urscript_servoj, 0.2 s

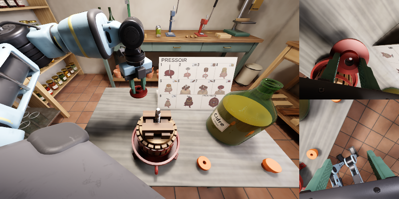R joints 140 66 -83 130 -71 101 88, 379 -277 225, 0 0 -100, -35 -94 0, 71. L joints 143 52 -97 110 104 -94 -61, 487 256 206, 1 0 -100, 89 -46 1, 37. Torso joints 309. Base. Head 30 45. Camera 215 41 482, 61 35 -71, 50 -87 0
servoj([2.4353, 1.1463, -1.4558, 2.2776, -1.2330, 1.7699, 1.5298]) # right
rq_move(91) # right
servoj([2.4985, 0.9124, -1.6988, 1.9164, 1.8130, -1.6339, -1.0559]) # left
rq_move(169) # left
set_torso([0.309])
set_base([0.000, 0.000, 0.0000])
set_head([0.5253, 0.7861])

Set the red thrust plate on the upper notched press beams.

servoj([2.4341, 1.1479, -1.4564, 2.2791, -1.2343, 1.7685, 1.5295]) # right
servoj([2.5934, 0.8482, -1.6471, 1.9289, 1.9286, -1.7041, -0.8916]) # left
rq_move(255) # left
set_base([0.000, 0.000, 0.0001])
